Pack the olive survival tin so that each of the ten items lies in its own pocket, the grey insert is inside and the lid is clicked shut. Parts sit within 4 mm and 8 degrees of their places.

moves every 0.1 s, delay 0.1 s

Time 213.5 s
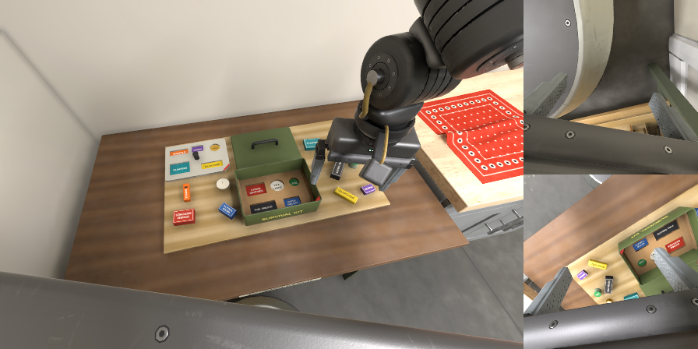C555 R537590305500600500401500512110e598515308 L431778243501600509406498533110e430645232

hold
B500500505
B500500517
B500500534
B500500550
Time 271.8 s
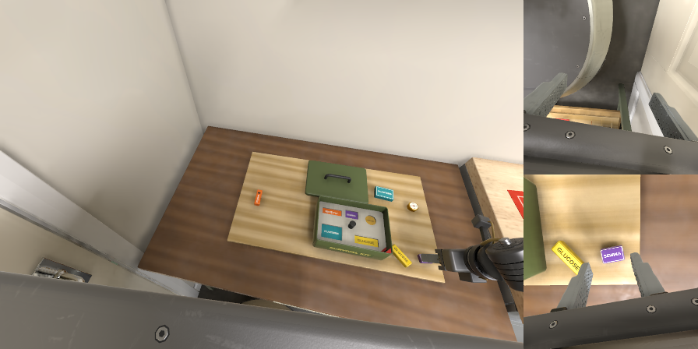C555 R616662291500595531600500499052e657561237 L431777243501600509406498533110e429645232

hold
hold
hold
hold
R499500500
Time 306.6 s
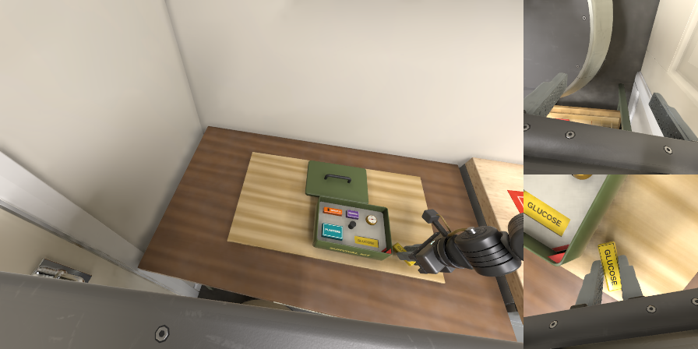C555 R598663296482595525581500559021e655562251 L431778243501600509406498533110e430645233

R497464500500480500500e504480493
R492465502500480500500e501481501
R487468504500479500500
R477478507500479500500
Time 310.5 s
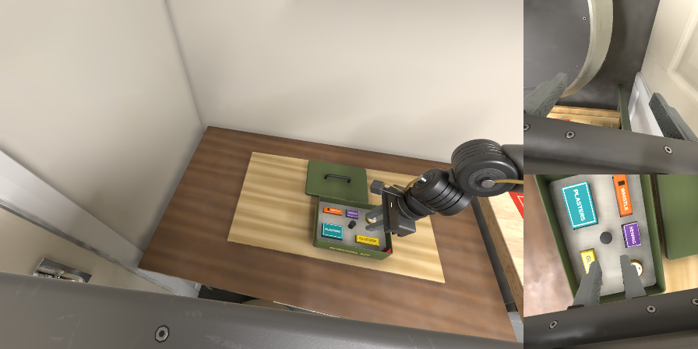C555 R572652318478596514520491597025e635555289 L431777243501600509406498533110e430645232

R489502560509501491500e465499536
R489504559509501492500e463500534
R488505558509501492500
R489508555509501492500
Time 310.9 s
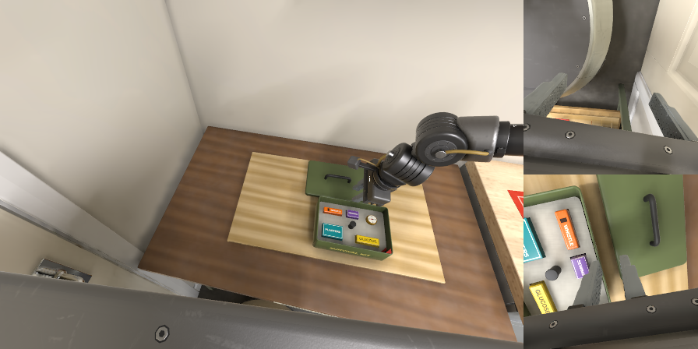C555 R568653341488596525520478595025e622555302 L431777243501600509406498533110e429645231

R491510545508501493500
R495511531506501495500
R498509516
R500505506
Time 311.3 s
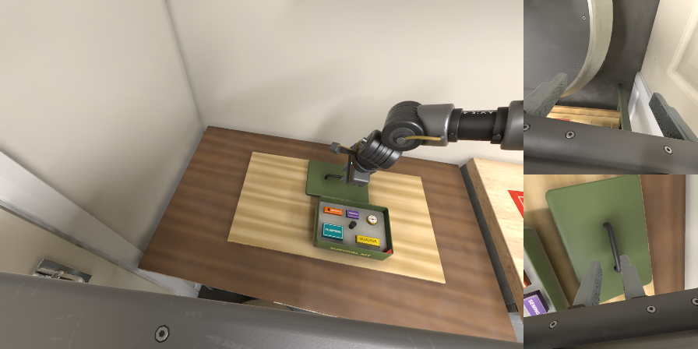C555 R565656356496594533519468593025e614557307 L431777243501600509406499533110e430645231

R501502501501500499500
hold
hold
R500508503
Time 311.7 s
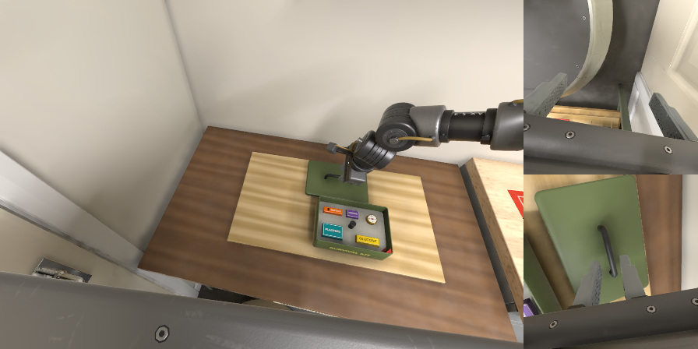C555 R565657357498594534518467592025e612558308 L431777243501600509406498533110e429645231

R500516506
R500525508
R499526509
R499521507
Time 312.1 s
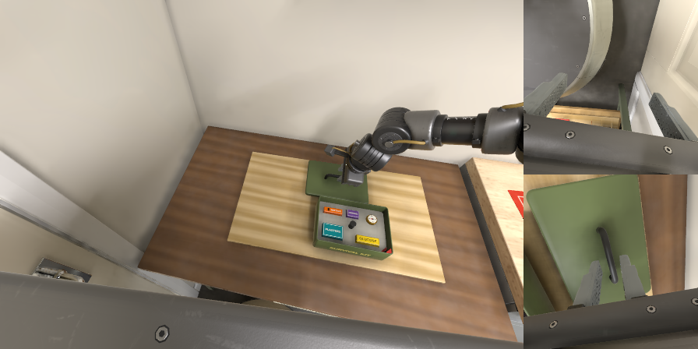C555 R565662359498594534518467592025e610562309 L431777243501600509406498533110e429645231

R500513505
R500506502
hold
hold
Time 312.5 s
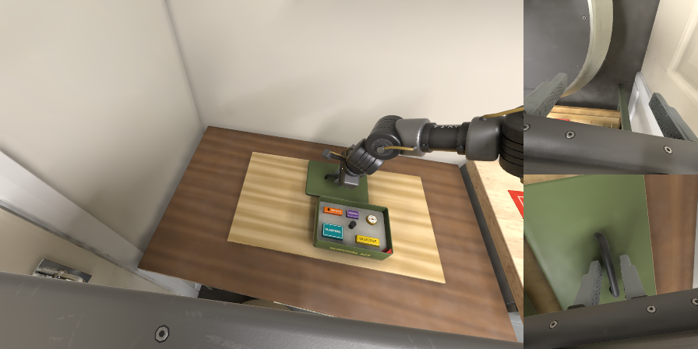C555 R565668361498594534518467592025e608566309 L431777243501600509406498533110e429645231

R500501500500500500475
hold
hold
hold
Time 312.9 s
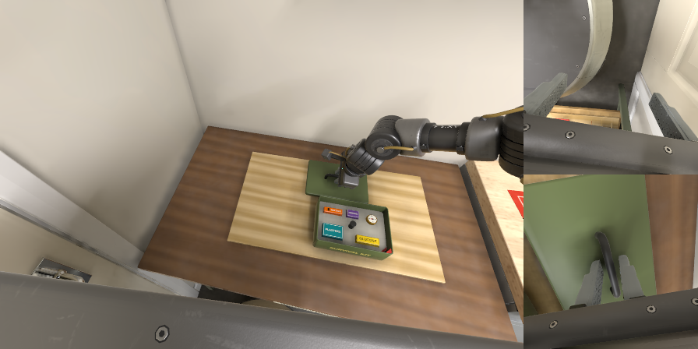C555 R564668361498594534518467592015e608566309 L431777243501600509406498533110e429645231

R500501500
hold
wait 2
R500491500
R500480499
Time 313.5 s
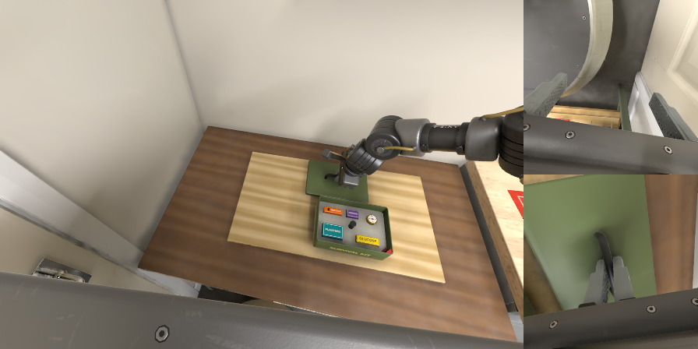C555 R564668362498594534519467592009e608566309 L431777243501600509406498533110e429645231

R500461498
R500450492
R499449478
R498458461e518468491
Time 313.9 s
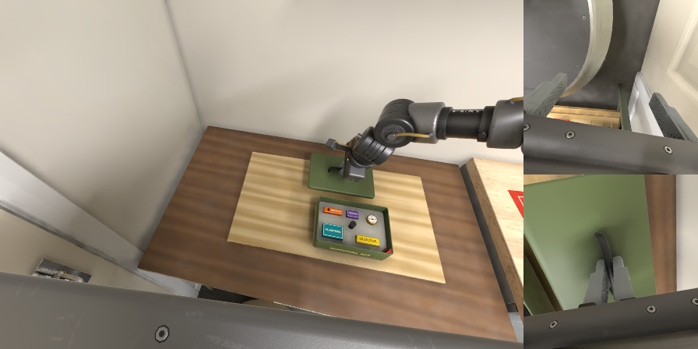C555 R564652358497594535518466592009e613555308 L431777243501600509406498533110e429645231

R498473446e518478489
R499485440e515486490
R498493438499501500500
R498495442
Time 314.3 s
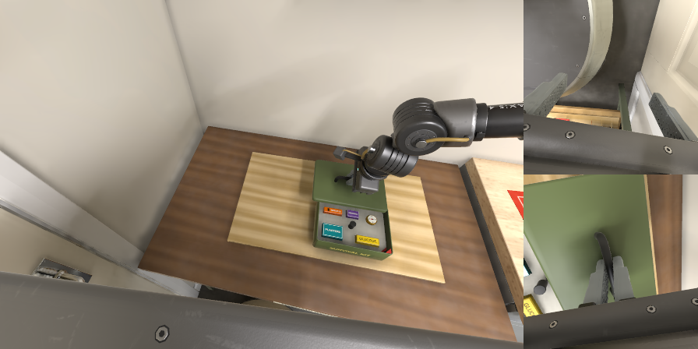C555 R564644337498594535519466592009e618549304 L431778243501600509406498533110e430645232

R498497454
R499498468500500500500
R500499483
hold
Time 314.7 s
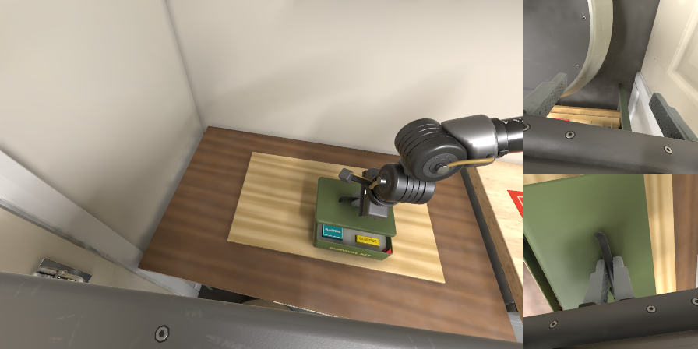C555 R563643324498594535519466592009e619549304 L431778243501600509406498533110e430645232

hold
hold
hold
R500506493
R502512487
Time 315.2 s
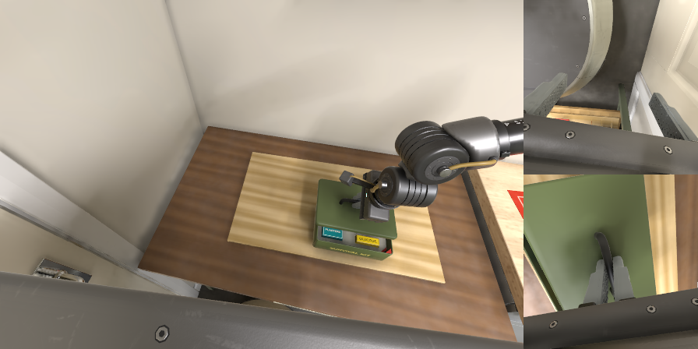C555 R563643323498594535519466592009e619549304 L431778243501600509406498533110e430645232

R503516483
R503514484
R502512487
R501510492
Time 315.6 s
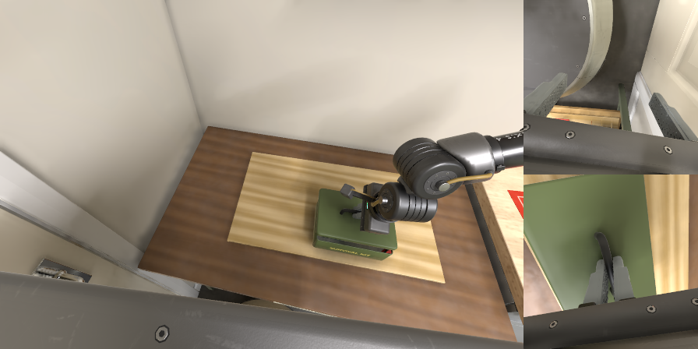C555 R564649317498594535519466592009e620554303 L431777243501600509406498533110e429645232

R500510497e500507500
R500510499
R500510500
R500509499
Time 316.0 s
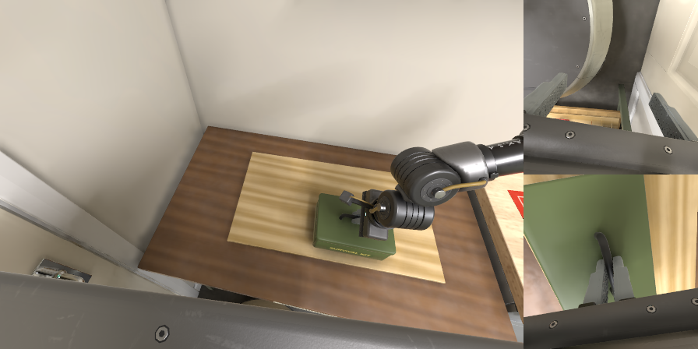C555 R565653316498594535519466592009e620558303 L431777243501600509406498533110e430645232

R500506500
hold
hold
R500504500
R500507500
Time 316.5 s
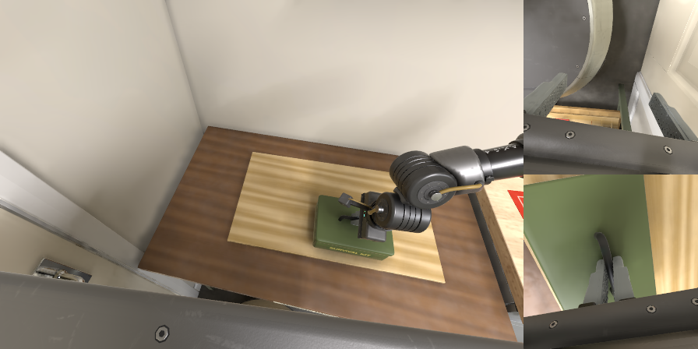C555 R565655316498594535519466592009e620560302 L431777243501600509406498533110e430645232

R500510500
R500513500
R500515500
R500517499
